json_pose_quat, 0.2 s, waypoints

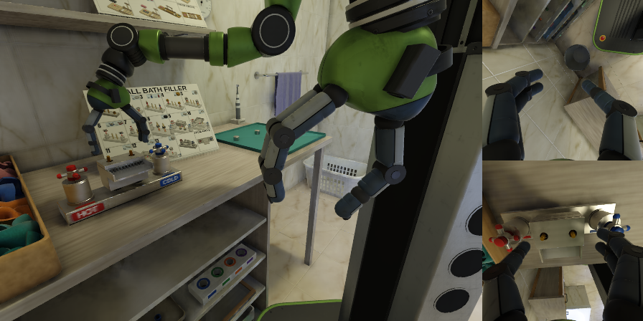R 570 -169 150, -1 -1 -100, -71 -71 2, 102, tips 0 -60 146, 12 59 146, -12 59 146. L 210 221 202, 37 0 -93, -93 0 -37, 60, tips 0 39 145, 12 -38 146, -12 -38 146. Base. Camera 286 413 314, -4 -93 -36, -100 5 -2
{"right": {"position": [0.570, -0.169, 0.150], "rotation": [0.008, 0.924, -0.383, -0.004], "gripper": 0.102, "thumb": [0.000, -0.060, 0.146], "index": [0.012, 0.059, 0.146], "middle": [-0.012, 0.059, 0.146]}, "left": {"position": [0.210, 0.221, 0.202], "rotation": [0.134, -0.693, 0.695, -0.136], "gripper": 0.060, "thumb": [0.000, 0.039, 0.145], "index": [0.012, -0.038, 0.146], "middle": [-0.012, -0.038, 0.146]}, "base": [0.000, 0.000, 0.000]}

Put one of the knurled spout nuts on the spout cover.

{"right": {"position": [0.556, -0.189, 0.163], "rotation": [0.007, 0.924, -0.383, -0.001], "gripper": 0.103, "thumb": [0.000, -0.061, 0.146]}, "left": {"index": [0.012, -0.039, 0.147], "middle": [-0.012, -0.039, 0.147]}, "base": [0.000, 0.000, 0.001]}
